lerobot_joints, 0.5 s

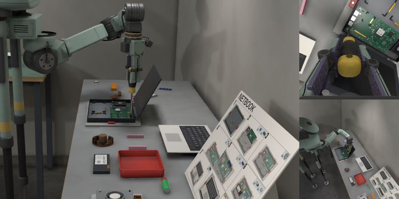R joints -35 107 67 112 -115 -104 66, 593 -172 189, 0 1 -100, -50 86 1, 31. Torso joints 598. Base. Camera 486 -1881 592, 10 96 -28, 99 -9 4
{"j1.pos": -34.8, "j2.pos": 107.1, "j3.pos": 67.3, "j4.pos": 111.9, "j5.pos": -115.0, "j6.pos": -103.8, "j7.pos": 66.3, "grip.pos": 26, "t1.pos": 598.5, "forward.pos": 0.0, "left.pos": 0.0, "turn_left.pos": 0.0}

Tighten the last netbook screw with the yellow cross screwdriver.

{"j1.pos": -34.7, "j2.pos": 106.3, "j3.pos": 67.6, "j4.pos": 112.4, "j5.pos": -114.2, "j6.pos": -103.3, "j7.pos": 104.1, "grip.pos": 18, "t1.pos": 598.5, "forward.pos": 0.1, "left.pos": 0.1, "turn_left.pos": 0.0}
